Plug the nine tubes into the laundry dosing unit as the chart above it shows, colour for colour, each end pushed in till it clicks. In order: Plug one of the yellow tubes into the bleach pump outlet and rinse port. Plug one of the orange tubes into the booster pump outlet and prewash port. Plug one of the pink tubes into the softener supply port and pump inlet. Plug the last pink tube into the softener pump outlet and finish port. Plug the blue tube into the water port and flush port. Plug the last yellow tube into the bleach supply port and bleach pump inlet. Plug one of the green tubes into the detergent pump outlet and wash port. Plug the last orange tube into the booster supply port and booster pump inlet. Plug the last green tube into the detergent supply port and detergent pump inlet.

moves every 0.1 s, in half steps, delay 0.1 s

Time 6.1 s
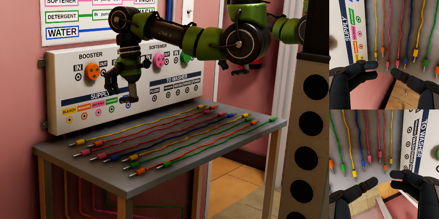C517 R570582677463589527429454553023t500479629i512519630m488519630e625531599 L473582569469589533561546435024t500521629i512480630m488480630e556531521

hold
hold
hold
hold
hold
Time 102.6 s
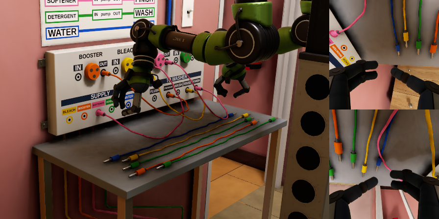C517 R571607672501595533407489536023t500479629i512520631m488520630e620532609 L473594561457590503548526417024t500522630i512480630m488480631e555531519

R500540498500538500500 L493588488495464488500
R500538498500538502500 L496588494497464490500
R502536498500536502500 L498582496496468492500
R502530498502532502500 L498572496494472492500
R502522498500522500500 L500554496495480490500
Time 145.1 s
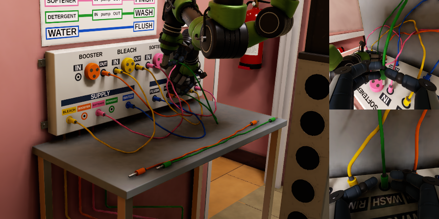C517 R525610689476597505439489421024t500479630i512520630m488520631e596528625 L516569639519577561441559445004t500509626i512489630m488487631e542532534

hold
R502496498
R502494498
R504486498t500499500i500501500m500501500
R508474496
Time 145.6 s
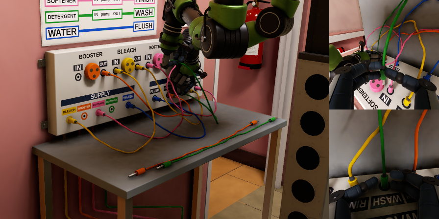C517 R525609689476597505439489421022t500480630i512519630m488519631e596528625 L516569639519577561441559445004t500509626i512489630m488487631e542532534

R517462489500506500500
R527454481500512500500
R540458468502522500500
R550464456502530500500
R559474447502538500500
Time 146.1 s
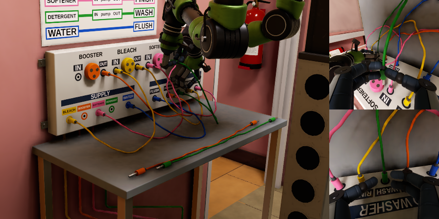C517 R530601685476597508432489427024t500479630i512520630m488520631e604530619 L516569639519577561441559445004t500509626i512489630m488487631e542532534

R563478443502542502500
R565484443502544502500
R569490445502546500500
R571496449502546500500
R574502454502546500500
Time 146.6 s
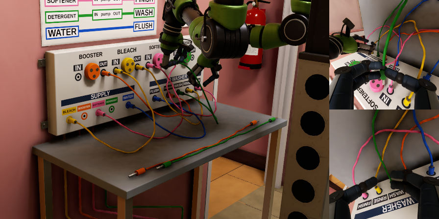C517 R545597673479596518412490454024t500479630i512520630m488520631e616532611 L516569639519577561441559445004t500509626i512489630m488487631e542532534

R578506458502544502500
R578510460502544502500
R578512460502544502500
R578512460502546502500
R580512460504546502500 L504498504
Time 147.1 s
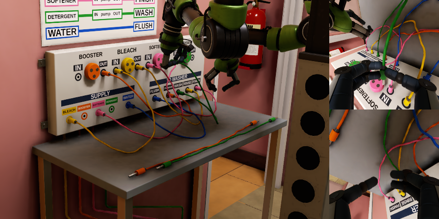C517 R562599664486596526402489487024t500479630i512520630m488520631e628531604 L516569639519577561441559445004t500509626i512489630m488487631e542532534

R580510460504546502500 L511498513
R576514462502546502500 L525500529
R570518465502546502500 L539500552
R560528471502544502500 L552500575
R547538476502544500500 L564500589
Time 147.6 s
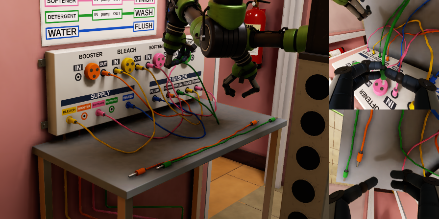C517 R579602656494595532403487522024t500479630i512520630m488520631e638529598 L521569646519577561441559445004t500509626i512489630m488487631e541531541

R539548480500544500500 L571500598
R531552484500546500500 L575502602t500486491i500513492m500516490
R527552483500544500500 L575500604500500498500t500484489i500515491m500518489
R525546485500540500500 L575500602t500482487i500516489m500520487
R521538487500532500500 L573500600t500482486i500517488m500521486
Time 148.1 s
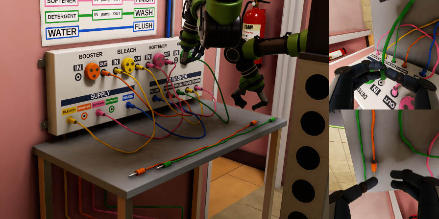C517 R587613652506594533417486554024t500479630i512520630m488520631e636529597 L537570669519577561441559445004t500509626i512489630m488487631e543526561

R514526491500522498500 L571500598
R506514494498512498500 L559504593
L542512582
R500500498 L519520565
L498524548
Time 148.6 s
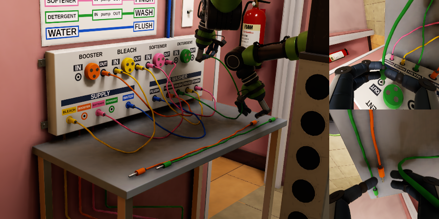C517 R590618651511594531425488565024t500479630i512520630m488520631e634530598 L550572691520577561441559445004t500509625i512489630m488487631e547515581

L484522531
L483518517
L488510507t500483487i500516489m500520487
Lt500486490i500514491m500517489
L498500498t500487492i500512492m500516490
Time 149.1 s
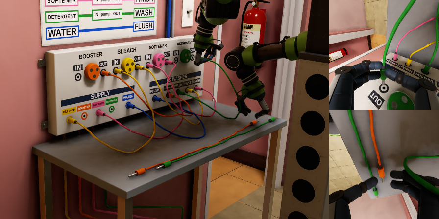C517 R590618651511595531425488565024t500479630i512520630m488520631e634530598 L548576697520577561441559445004t500509625i512489630m488487631e546511587

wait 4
L500496496
hold
L500498496
hold
hold
L498498498
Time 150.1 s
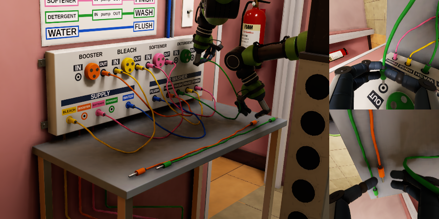C517 R590618651511595531425488565024t500479630i512520630m488520631e634530598 L548576697520577561441559445004t500509626i512489630m488487631e546511587

L496496498
L492496502500502500500
L490496503
L486496507
L483496511
L481496513
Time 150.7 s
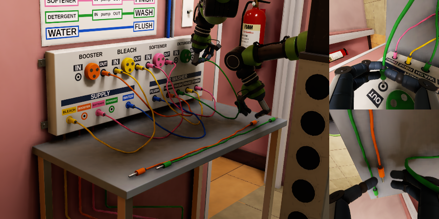C517 R590618651511595531425488565024t500479630i512520630m488520631e634530598 L546576698520577561441559445004t500509626i512489630m488487631e544509589

L481496513
L481496515
L481496515
L481496513
L479494515t500485490i500514491m500518489
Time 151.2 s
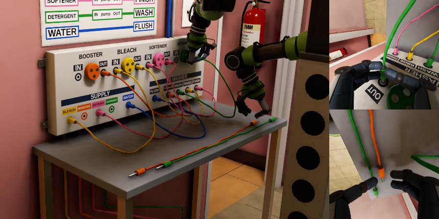C517 R590618651511595531425488565024t500479630i512520630m488520631e635530598 L542576701521577560440559445004t500509626i512489630m488487631e543506593

R498500498 Lt500483488i500516490m500519488
L492496504t500481486i500518488m500521486
L498498500
L502498498
L502498496
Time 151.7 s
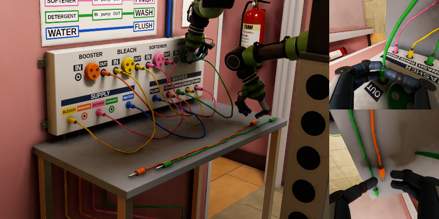C517 R590618651511595531425488565024t500479630i512520630m488520631e634530598 L541576702520577560440559445004t500509625i512489631m488487632e542505594

hold
hold
hold
hold
hold
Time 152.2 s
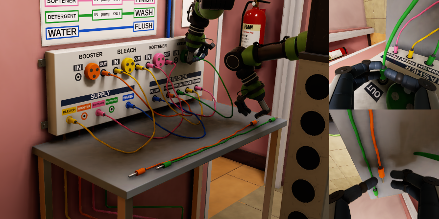C517 R590618651511595531425488565024t500479630i512520630m488520631e634530598 L541576702520577561441559445004t500509626i512489631m488487632e543505593

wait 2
Lt500486491i500513491m500517490
Lt500498499i500504496m500506495
L500498498500498500500t500507503i500496499m500498498
L504500496498490498500t500509504i500494500m500496499
L508500496498484498500t500510504i500494500m500495500
L508500496498486498500t500506502
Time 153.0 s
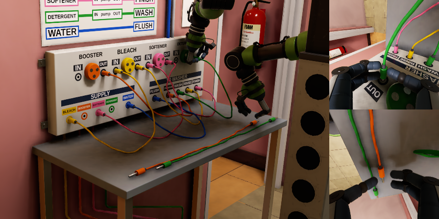C517 R590618651511595531425488565024t500479630i512520630m488520631e634530598 L542576702518577561444559442016t500517629i512484630m488484630e543505594

Lt500501500i500499500m500499500
Lt500499500
Lt500496500i500504500m500504500
Lt500495500i500505500m500505500
Lt500495500i500505500m500505500
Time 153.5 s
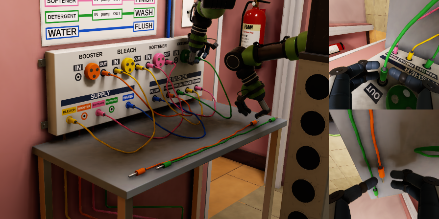C517 R590618651511595531425488565024t500479630i512520630m488520631e635530598 L542576702516577561446559440014t500516630i512485630m488485631e544505594

Lt500495500i500505500m500505500
Lt500501500i500505500m500500499
Lt500501499i500505500m500500499
Lt500498499i500500499m500501499
Lt500488493i500506496m500508496
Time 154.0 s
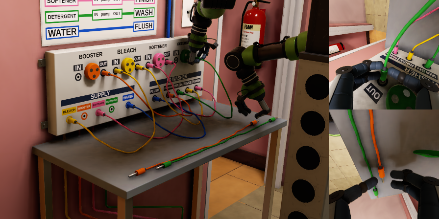C517 R590618651511595531425488565024t500479630i512520630m488520631e634530598 L542576702516577561446559440010t500515630i512490631m488487630e544505594

Lt500480486i500512492m500515492
Lt500476480i500517488m500520488
Lt500478482
L494496502t500480484
L486494505t500481486
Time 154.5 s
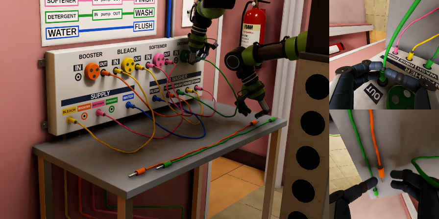C517 R590618651511595531425488565024t500479630i512520630m488520631e635530598 L542576702516578561446559440004t500509625i512489630m488486631e544505594

L477492513
L469492518
L463490524
L457490528
L454488532
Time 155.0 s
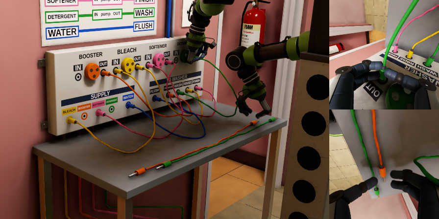C517 R591618650511594531425487565024t500479630i512520630m488520631e635530598 L540576704516578560445558440004t500509625i512489630m488486632e542501598

L459486526
L467486520
L475488517
L488492509
L498496502
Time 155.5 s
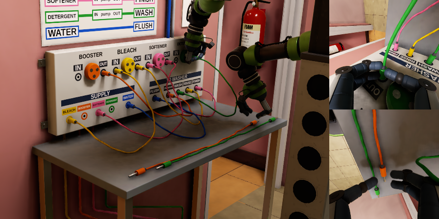C517 R591618650511594531425487565024t500479630i512520630m488520631e634530598 L539576704516578561445558440004t500509625i512489631m488486632e542500598

L500496500
hold
hold
hold
Lt500482487i500518488
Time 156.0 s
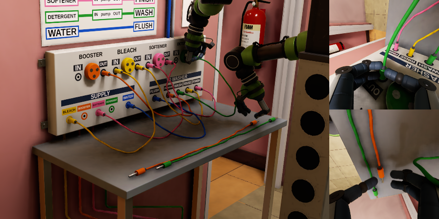C517 R590618651511595531425488565024t500479630i512520630m488520631e634530598 L539576704516578561446559440004t500509625i512489631m488486632e542501597

Lt500488492i500512492m500515490
Lt500501500i500501497m500504496
Lt500510504i500493500m500496499
Lt500512504i500491500m500494499
Lt500511504i500491501m500493500
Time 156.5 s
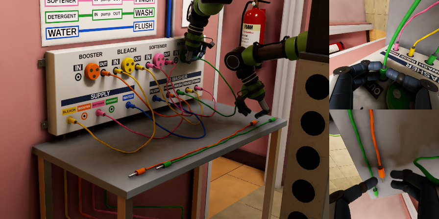C517 R590618651511595531425488565024t500479630i512520630m488520631e634530598 L539576705516577561446559440015t500517628i512484630m488484630e542501597

Lt500505502i500496500m500496500
Lt500501501i500499500m500499500
hold
hold
hold
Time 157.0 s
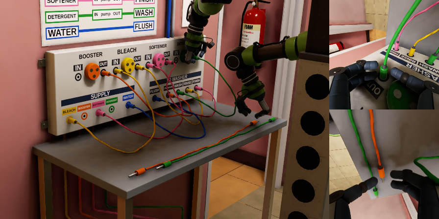C517 R590618651511595531425488565024t500479630i512520630m488520631e635530598 L539576705516577561446559440023t500521630i512480630m488481630e542501597

L500496496
L498492492m500499500
L497484484
L493474472500498500500
L488464453500494500500
L483460431500490500500
